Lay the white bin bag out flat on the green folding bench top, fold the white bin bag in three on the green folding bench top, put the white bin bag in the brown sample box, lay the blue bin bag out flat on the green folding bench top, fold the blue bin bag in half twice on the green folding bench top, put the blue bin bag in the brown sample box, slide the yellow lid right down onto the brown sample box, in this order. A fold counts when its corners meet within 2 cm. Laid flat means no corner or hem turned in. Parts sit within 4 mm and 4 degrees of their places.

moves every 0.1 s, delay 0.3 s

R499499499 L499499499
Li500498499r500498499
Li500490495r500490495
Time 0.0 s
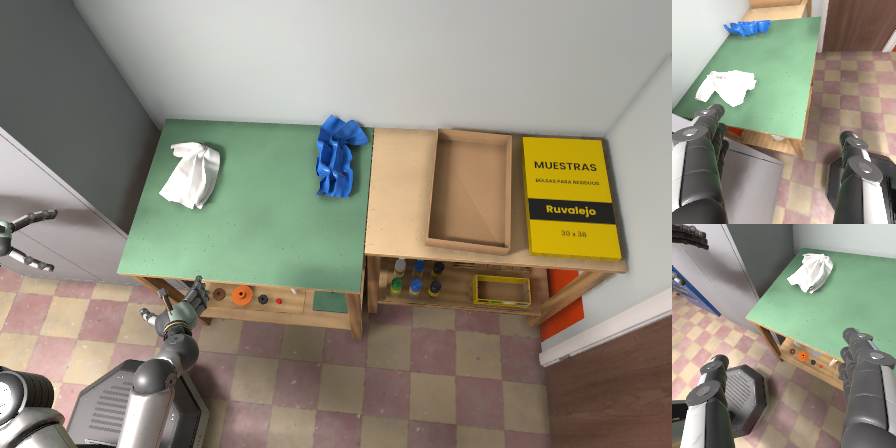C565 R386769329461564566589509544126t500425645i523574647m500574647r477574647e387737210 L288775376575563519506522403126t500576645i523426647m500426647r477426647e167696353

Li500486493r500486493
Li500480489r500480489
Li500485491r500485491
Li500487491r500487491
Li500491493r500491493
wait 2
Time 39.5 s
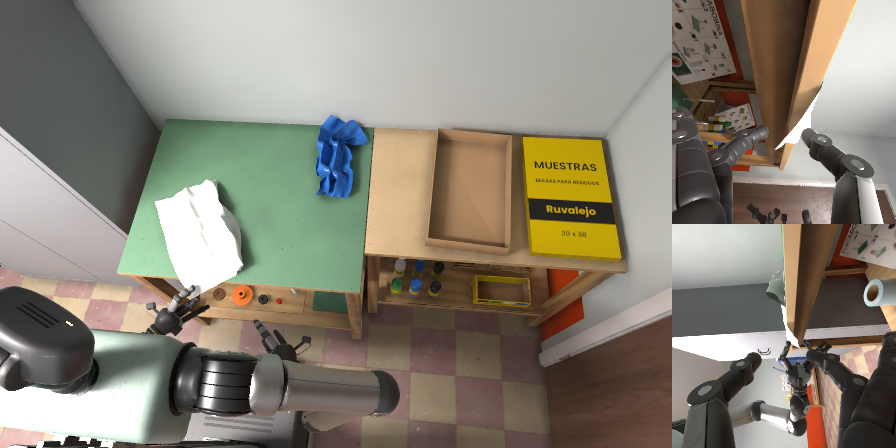C565 R425836325438500578500600500052t500464645i523603629m500534647r477603629e508772273 L367846357564500577500400500035t500528645i523400631m500475647r477401632e273791304

Lt500494500m500505500
Lt500494500m500505500
Lt500494500i500498498m500505500
Lt500494500m500505500
Lt500494500m500505500
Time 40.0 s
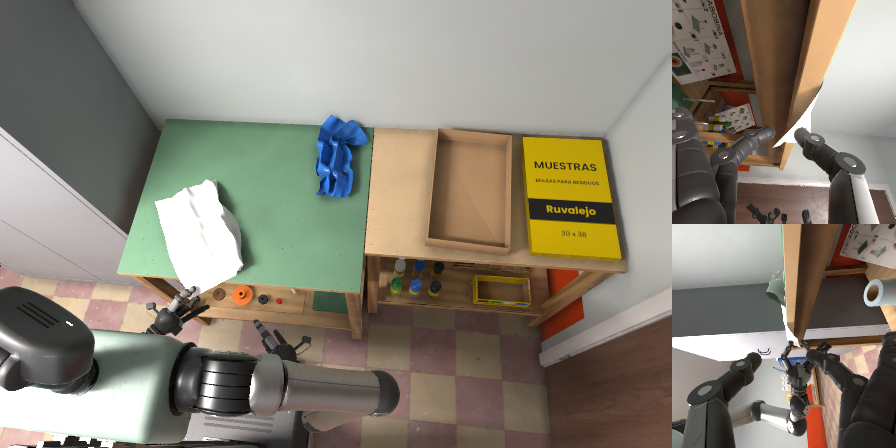C565 R425836325438500578500600500052t500464645i523603629m500534647r477603629e508772273 L367846357564500577500400500020t500520645i523400631m500483647r477401632e273791304

Lt500494500m500505500
Lt500494500m500505500
Lt500494500m500506500
Lt500494500m500506500
Lt500494500m500506500
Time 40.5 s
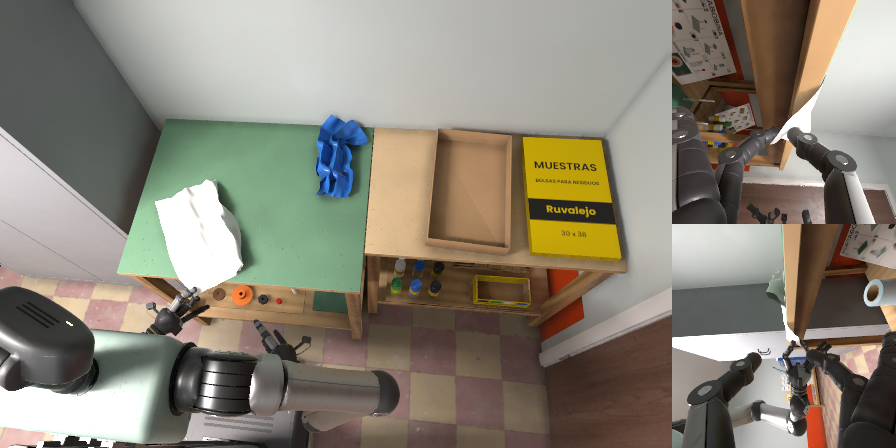C565 R425836325438500578500600500052t500464645i523603629m500534647r477603629e508772273 L367846357564500577500400500005t500512645i523400632m500490647r477401632e273791304

Lt500493499m500508499
Lt500494498m500508497
Lt500489495i500499499m500515493r500499499
Lt500485493i500503502m500521489r500502502
Lt500484492i500506505m500523488r500505504
Li500506505m500523489r500506504
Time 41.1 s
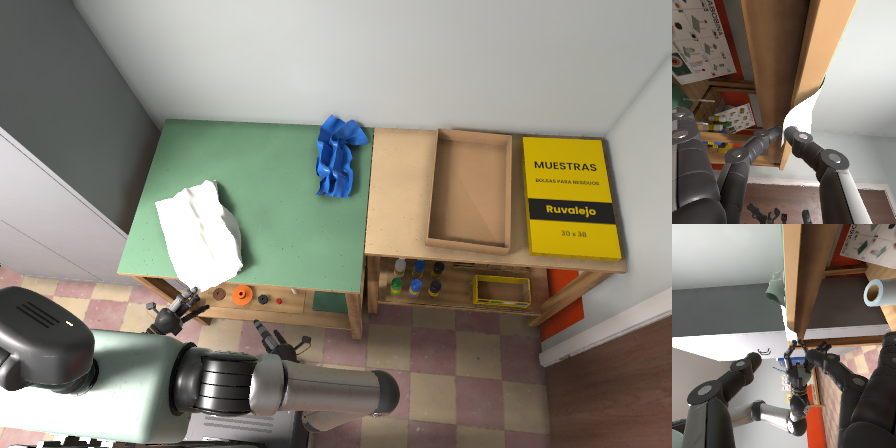C565 R425836325438500578500600500052t500464645i523603629m500534647r477603629e508772273 L367846357564500577500400500000t500509647i523400632m500492649r477401632e273791304

Li500504503r500506504
Li500504503r500506504
L499498499r500507504
Lr500507504
Lr500506503
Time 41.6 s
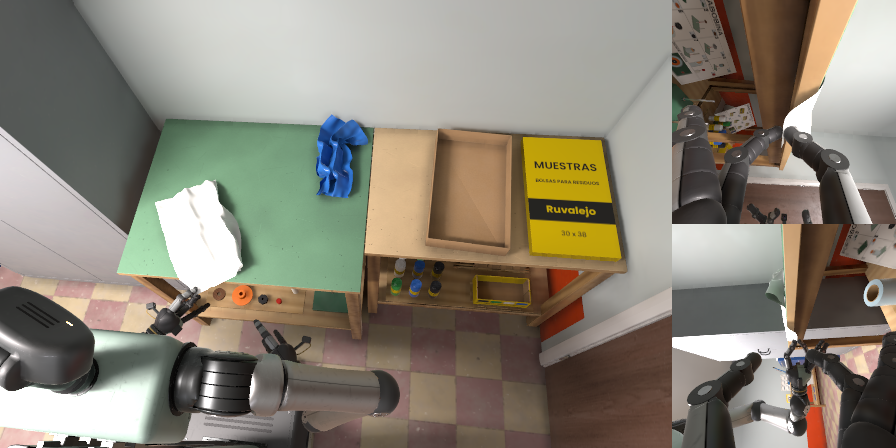C565 R425836325438500578500600500052t500464645i523603629m500534647r477603629e508772273 L367846357564500577500400500000t500509647i523408638m500492649r477409638e273791304

L500499500i500501501r500506503
Lr500505503
Lr500505502
L499499499
L499498499
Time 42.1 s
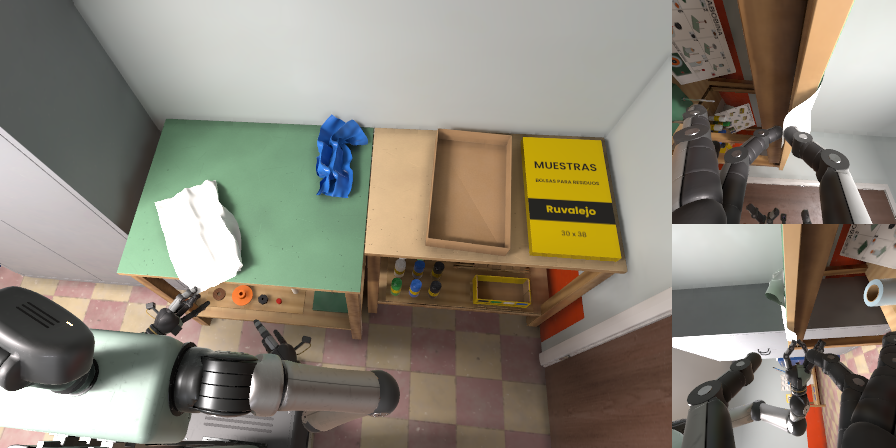C565 R425836325438500578500600500052t500464645i523603629m500534647r477603629e508772273 L367845357564500577500400500000t500509647i523411640m500492649r477418643e272791304

hold
L500499499
hold
hold
hold
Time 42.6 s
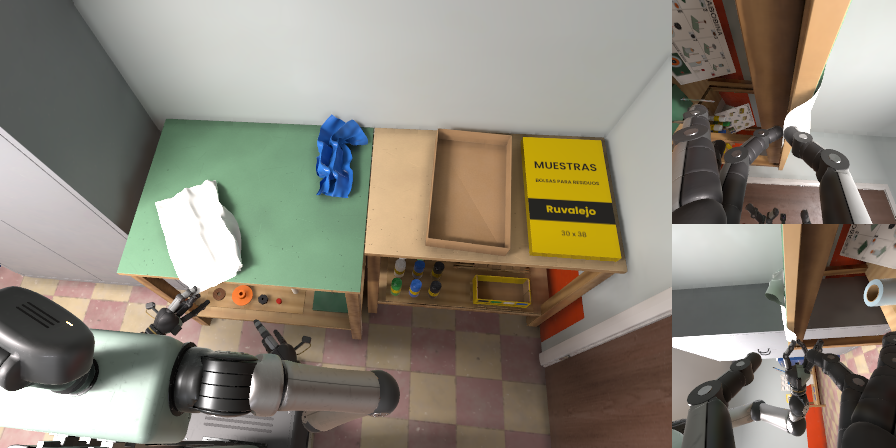C565 R425836325438500578500600500052t500464645i523603629m500534647r477603629e508772273 L367845357564500577500400500000t500509647i523411640m500492649r477422645e272791305

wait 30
R499500501t500503500m500497500 L499497498
R497500503t500505500m500495500 L498494497
R495501507m500495500 L496491495500501500500
R494501510t500505500m500495500 L494489493500502500500
R493500512t500505500m500495500 L492487491499503500500
R492499513t500502500m500496499 L489486489499504500500
R492499513t500510498i500496503m500485496r500496504 L486487487498504500500
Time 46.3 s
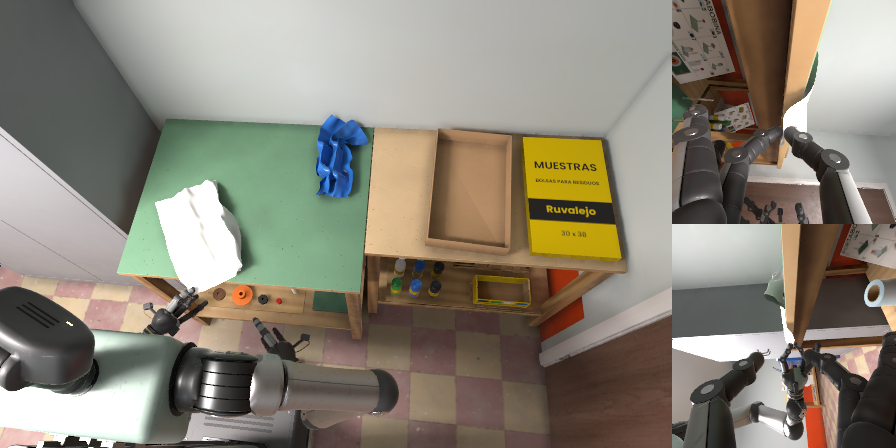C565 R424837327438500578500600500044t500468645i523603629m500529647r477603629e508773273 L366842355565500576500400500000t500509647i523411640m500492649r477422645e270789305

R492498512t500502500i500500501m500499500r500500501 L485490487498504500500
R492496512t500507498i500498502m500492498r500498502 L484492486498505500500
R493496511t500498501i500502498m500506502r500501499 L484492487497505500500
R494497509i500501499 L485492489497505500500
R494497507 L488494490498504500500
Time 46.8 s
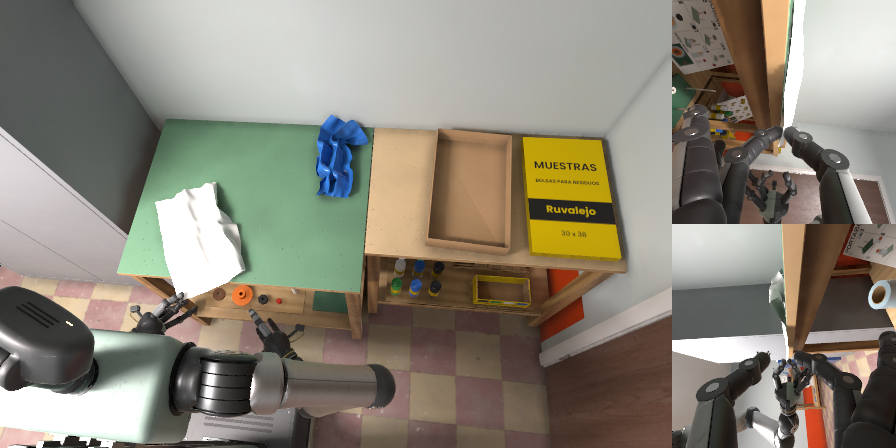C565 R420837335438500578500600500028t500475644i523601630m500520645r477602630e507774276 L360836349570503571501400504000t500509647i523411640m500492649r477422645e260781305

R496498506r500502498 L491496493499502500500
R498498504 L495497495499502499500
hold
L499499499
hold
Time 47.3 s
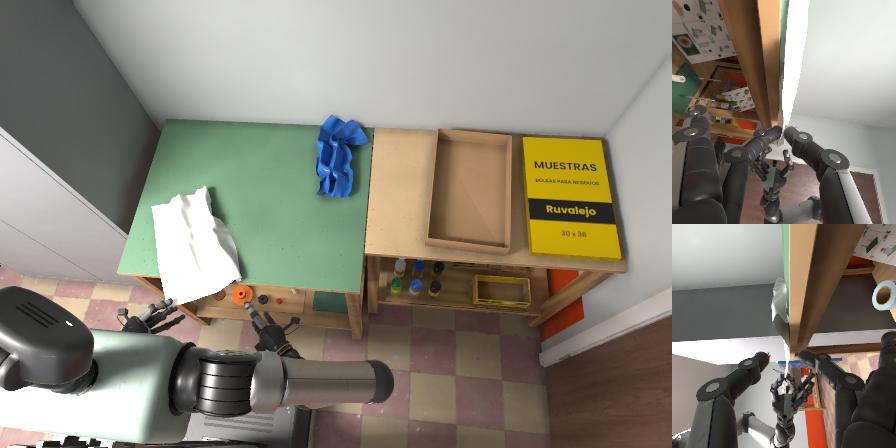C565 R417835339438500578500600500033t500474645i523602629m500525647r477601631e506775279 L353833344574507566501400509000t500509647i523411640m500492649r477422645e253772305

hold
hold
hold
L500500499
R501500499
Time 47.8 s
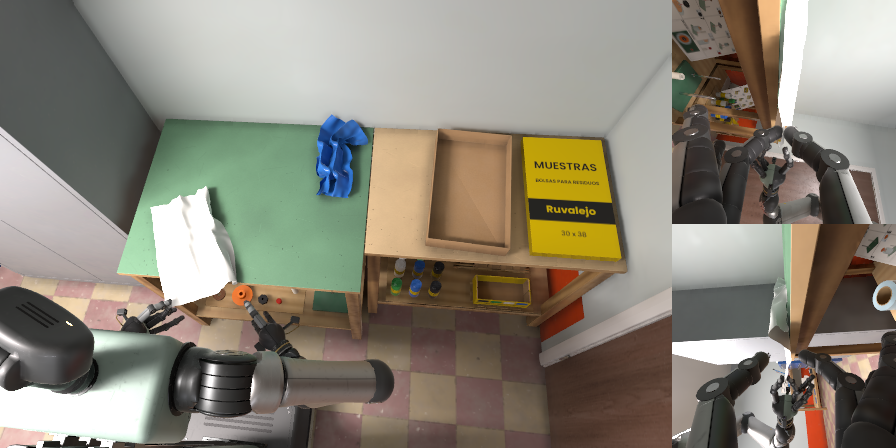C565 R417835340438500578500600500034t500473645i523602629m500525647r477601631e506775279 L353832343575506566501400509000t500509647i523411640m500492649r477422645e252771305

hold
hold
hold
hold
hold
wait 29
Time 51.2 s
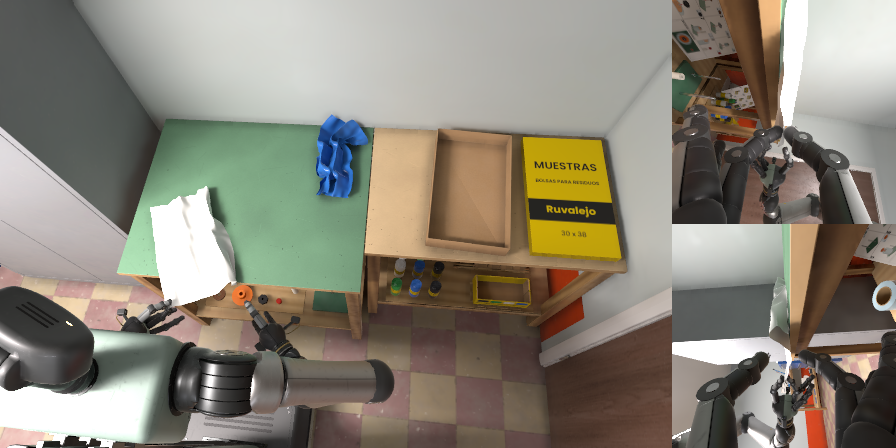C565 R417835340438500578500600500034t500473645i523602629m500525647r477601631e506775279 L353833343575506566501400509000t500509647i523411640m500492649r477422645e252771305

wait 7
R499500499t500501500m500499500r500502498 L499499499
R497502500500499500500t500504500m500496500 L495497495499501501500
R494504501500498500500t500505500m500495500 L490495492498502501500
R493504502500498500500t500505500m500495500 L488495491498502500500
R493505502500498500500t500505500m500495500 L488495491498502499500
R493505502500498500500t500501500m500498500 L489495490498502499500
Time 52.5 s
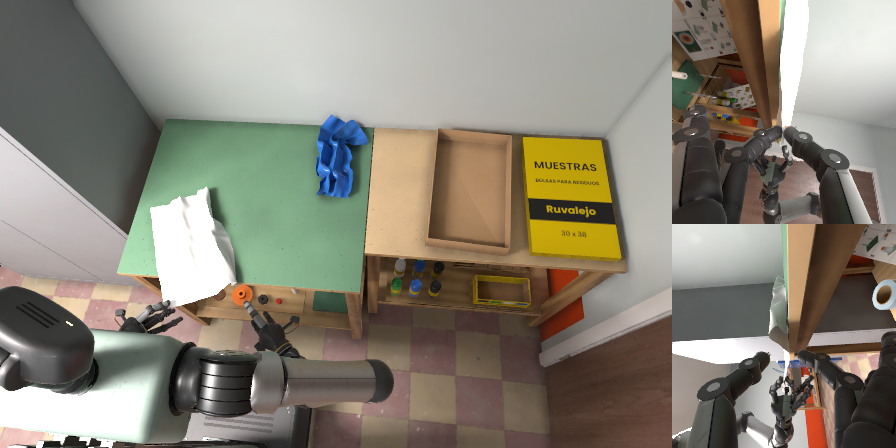C565 R416836340437500578500600500030t500475645i523602629m500523647r477600631e506775279 L351832342576508565502401510000t500509647i523411640m500492649r477422645e251770304

R494505501500498500500t500507497i500498502m500489496r500501499 L490495491498502500500
R496503500t500502500i500501500m500498500r500502498 L494497494
Rt500503499m500496499 L498499498500501500500
Rt500508498i500496503m500490496r500500499
Rt500499501i500499500m500501501r500503497
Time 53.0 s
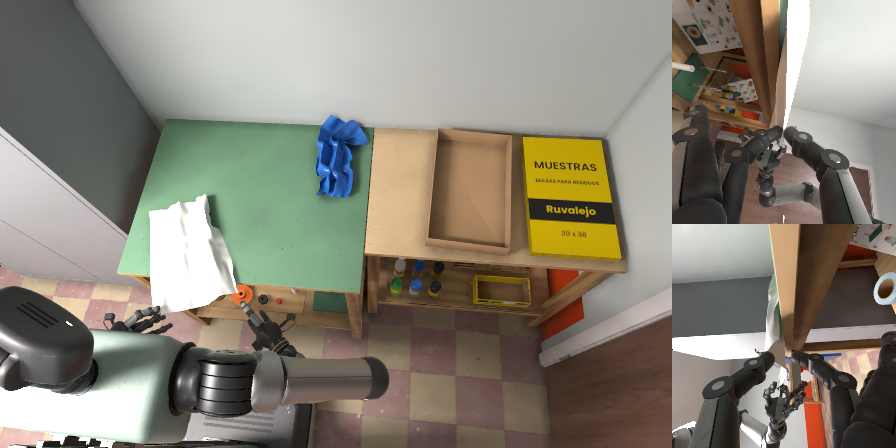C565 R412839341434500575500600500015t500481644i523602630m500514645r477600632e504777281 L345830338578510562502401514000t500509647i523411640m500492649r477422645e246763303

Rt500499501i500503497m500505502r500503498
Ri500505495r500502498
Rm500504501r500504496
Ri500502498
hold
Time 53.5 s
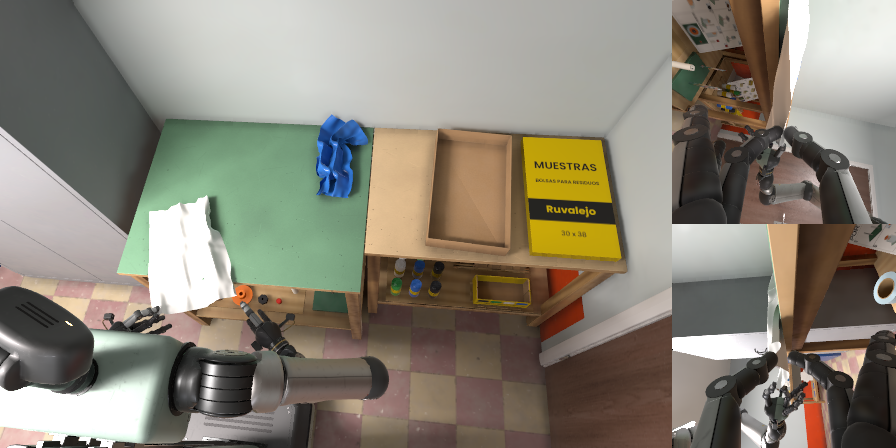C565 R412839341434500575500600500013t500483644i523599633m500514646r477599632e503778281 L345830338578510561502401514000t500509647i523411640m500492649r477422645e246762303

hold
Ri500502498
Ri500505496
hold
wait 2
Ri500502498 L500499499
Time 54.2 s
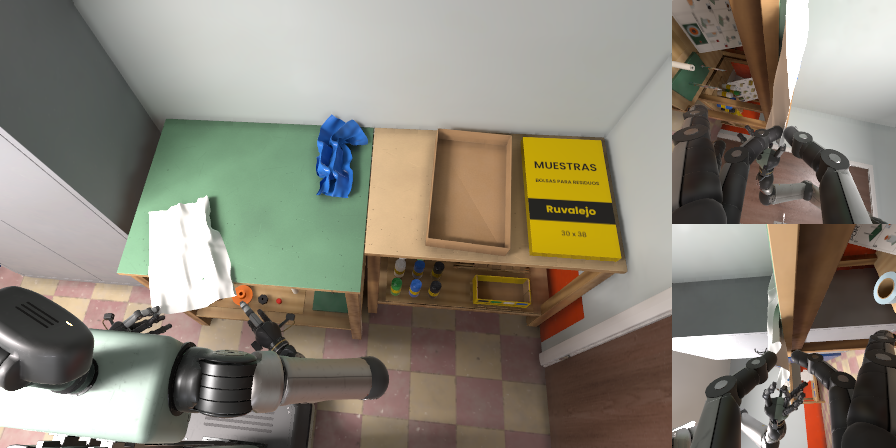C565 R412839341434500575500600500015t500483645i523597634m500516646r477602629e503778281 L345830338578510561502401514000t500509647i523411640m500492649r477422645e246762303

hold
hold
Ri500502498
Ri500503497
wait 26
R500498500500499498500t500497500m500502500
R500497500500497496500t500494500m500505500
R501495501500495493500t500493500m500507500
R500494501499493490500m500505500
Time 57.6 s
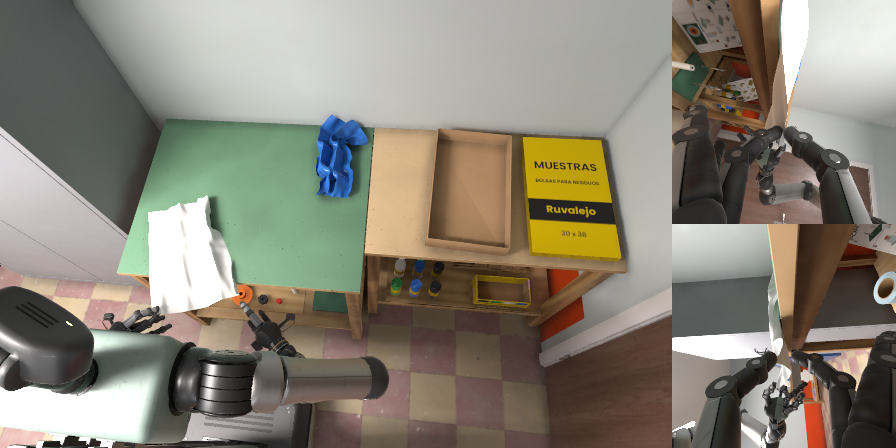C565 R412839341434500575500600500015t500483645i523601631m500516646r477602629e503778281 L345829338578510561502401514000t500509647i523411640m500492649r477422645e246762303

R500493501499491487500
R500491501499490486500
R500491501499490485500e517469510
R500491501499490485500
R500490501499490485500
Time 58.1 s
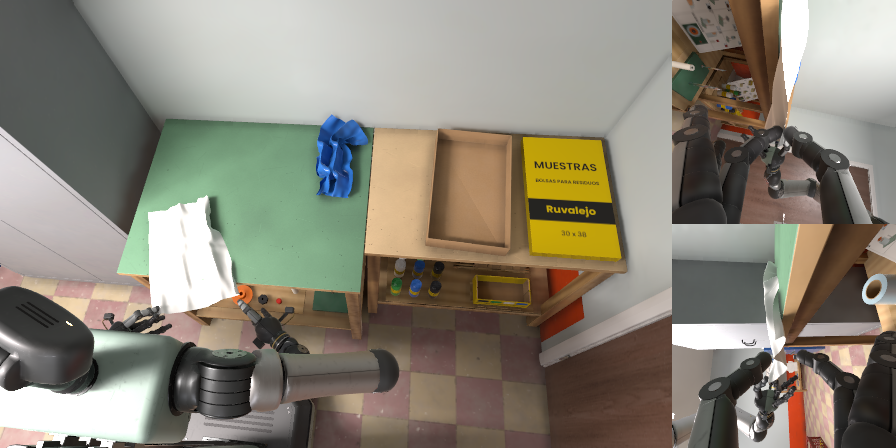C565 R412837342427511568516599500029t500476645i523601631m500522647r477602629e510768285 L345829338578510561501401514000t500509647i523411640m500492649r477422645e246762303

R499491501499490485500
R499491501499490485500
R499491502499490485500
R499491502499490485500
R499491502499490486500
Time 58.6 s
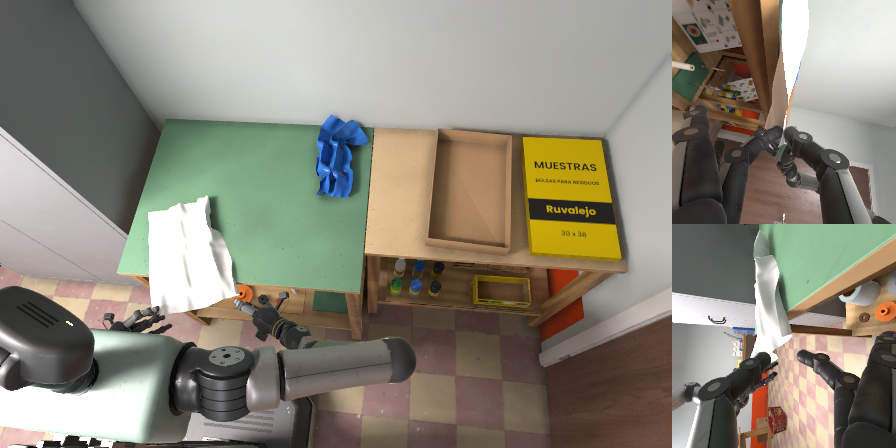C565 R412833342423532555540592503029t500476645i523601631m500523647r477602629e518753288 L345829338578510561501401514000t500509647i523411640m500492649r477422645e246762303

R498492503498492486500
R497493503497495485500
R495494505496499485500
R493496507495502486500
R492499508494506486500e491501533
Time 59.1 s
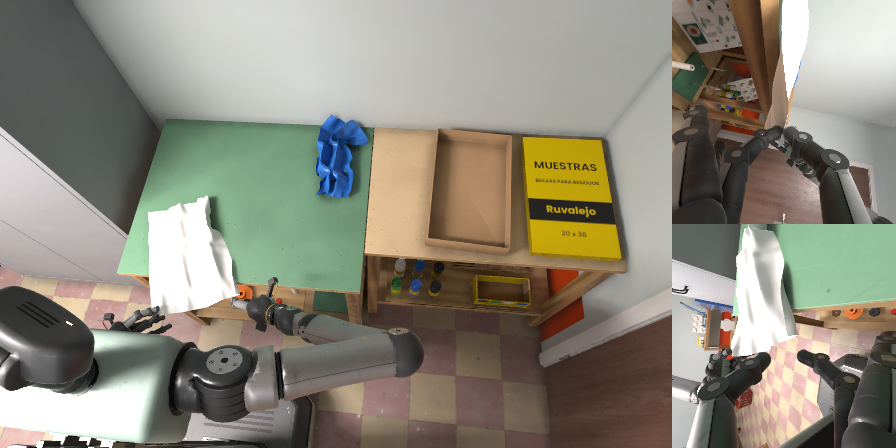C565 R411829344427556539564576512029t500476645i523601631m500523647r477602629e521743290 L345829337578510561501401514000t500509647i523411640m500492649r477422645e246762303

R492499509494508486500
R492501509494508488500
R493503508495507490500
R494506507497505492500
R496509507498504495500
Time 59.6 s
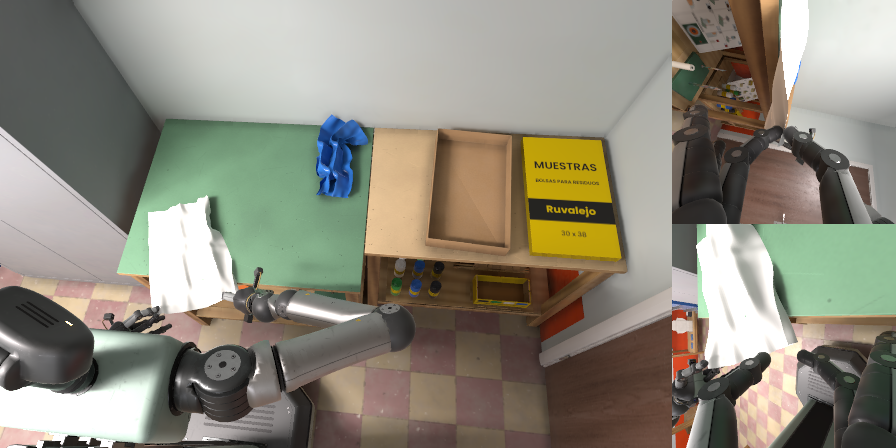C565 R408828348447577536583556501029t500476645i523601631m500523647r477602629e516743305 L345829337578510561502401514000t500509647i523411640m500492649r477422645e246762303

R497511505
R498511504500501499500
R499509502
R499505501
R500502500
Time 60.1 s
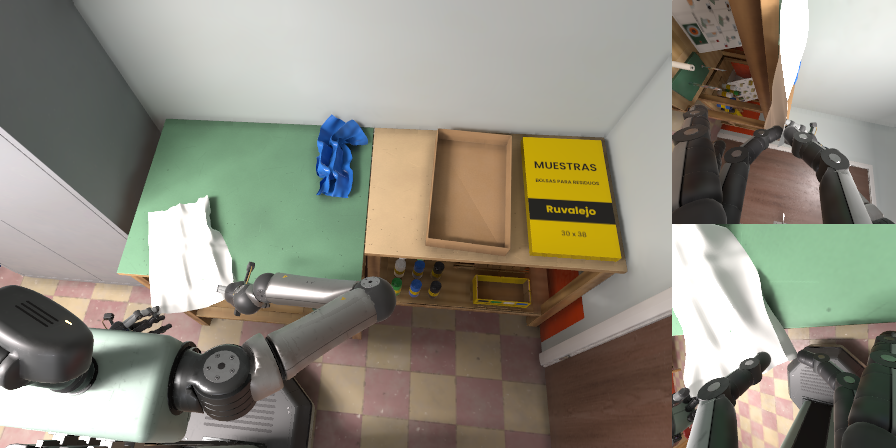C565 R405832352460585535589545491029t500476645i523601631m500523647r477602629e508746319 L345829338578510561501401514000t500509647i523411640m500492649r477422645e246762303

hold
hold
hold
hold
hold
hold
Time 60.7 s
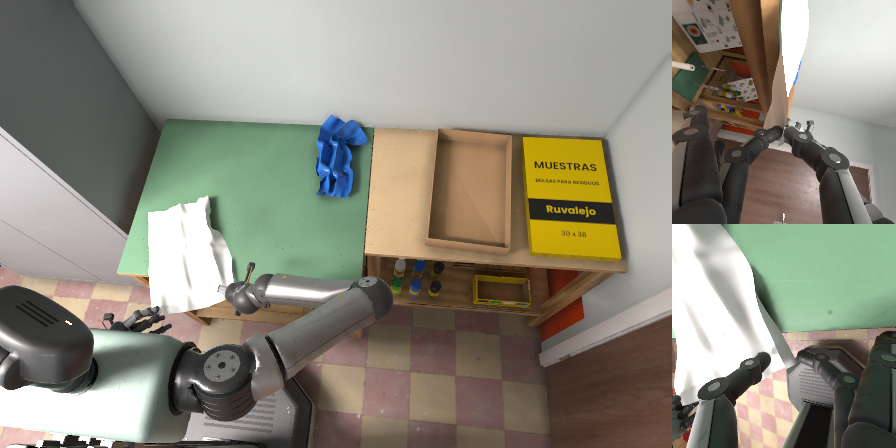C565 R405835353461585536589545490029t500476645i523601631m500523647r477602629e507748319 L345829338578510561501401514000t500509647i523411640m500492649r477422645e246762303

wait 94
R500501499501501502500i500502498m500499500
R500502499502501504500t500502500m500496499r500499501
R501504498505501507500t500505499i500499501m500491498r500497503
R501505499507501510500t500502500i500502498m500498500r500501500
R501505498508501513500t500504500i500503497m500498501
R501504499509502515500t500505499i500502498m500494499r500499500
R501504500508502516500t500500501i500503497m500500501r500500499
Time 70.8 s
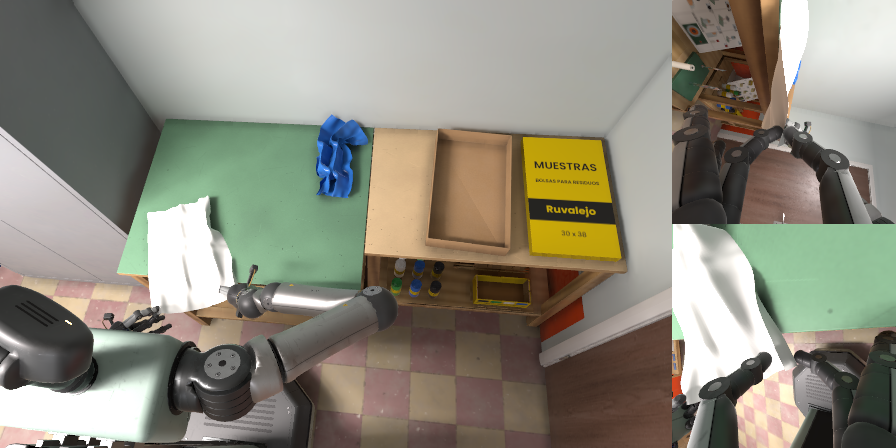C565 R405836353457581539586550491025t500477645i523600632m500519646r477602630e510750314 L345829338578510561501401514000t500509647i523411640m500492649r477422645e246762303

R500504500507501516500t500499500m500499500
R499503500507501516500t500507498i500502498m500490496r500502498
R499502499506501515500t500501500i500504497m500499500r500504496
R498502499505501512500t500504501m500498501
R498501500504500509500t500502501
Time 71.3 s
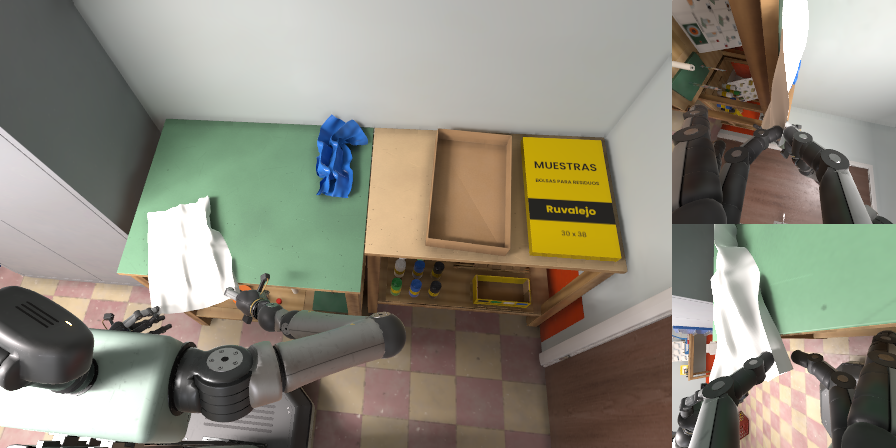C565 R404839353437559551567574497018t500480645i523599632m500516646r477598633e513755301 L345829337578510561502401514000t500509647i523411640m500492649r477422645e246762303

R499499500502499506500t500503501m500499501
R499498500501499504500t500502499m500497499
R500498500500499502500t500507497i500497503m500488495r500502498e500498504
R501498500500499501500t500501500i500500499m500499500r500505496
R503498501500499501500t500504499i500499501m500495499r500504497
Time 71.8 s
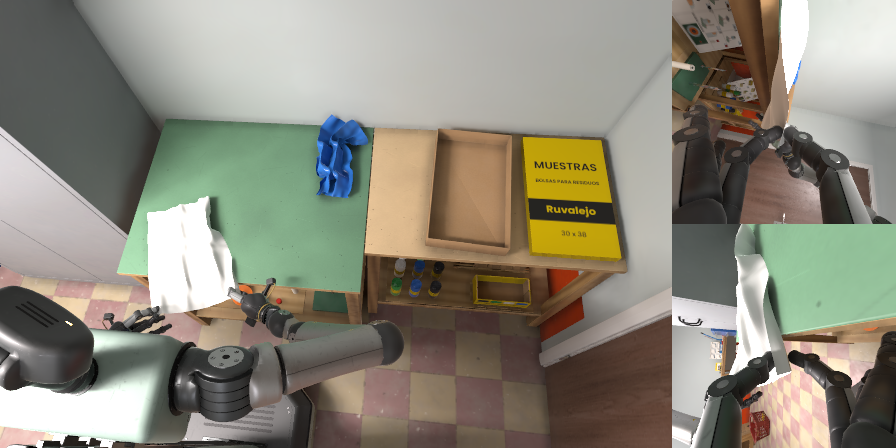C565 R404839354428543554552585502010t500485645i523602629m500512646r477598633e512760298 L345829338578510561502401514000t500509647i523411640m500492649r477422645e246762303

R506499501t500505499i500495504m500494498r500500499
R508499501t500499501i500501499m500505502r500503497
R509499501
R509499501m500507502
R509499501i500502498m500503501
